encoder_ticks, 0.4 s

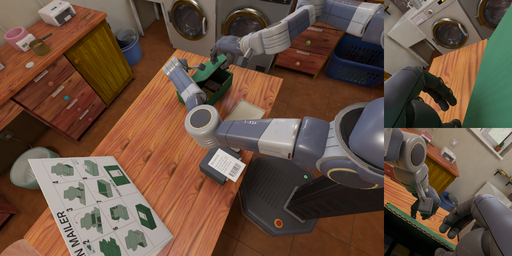R joints 14 78 -82 104 25 -93 79, 526 12 1052, 32 1 -95, 95 2 32, 21, tips 15 29 124, 23 65 125, 6 64 125, -10 40 66, -22 39 59. L joints 13 74 -85 37 104 -39 -39, 709 36 898, 11 -13 -98, -66 73 -17, 19, tips 16 -30 124, 23 -63 125, 7 -64 125, -10 -40 66, -22 -39 60. Torso joints 597. Base. Camera 200 472 1550, 39 -31 -87, -75 -65 -10
2213,2941,1117,3236,2328,985,2951,21,15,29,124,23,65,125,6,64,125,-10,40,66,-22,39,59,2197,2889,1079,2467,3234,1606,1607,19,16,-30,124,23,-63,125,7,-64,125,-10,-40,66,-22,-39,60,597,0,0,2048

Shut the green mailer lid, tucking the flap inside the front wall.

2190,2952,1219,3156,2518,935,2855,20,15,29,124,23,64,125,6,64,124,-10,40,66,-21,39,60,2197,2888,1079,2468,3234,1607,1608,19,15,-29,125,23,-64,125,7,-64,125,-10,-40,65,-21,-39,60,597,0,0,2048
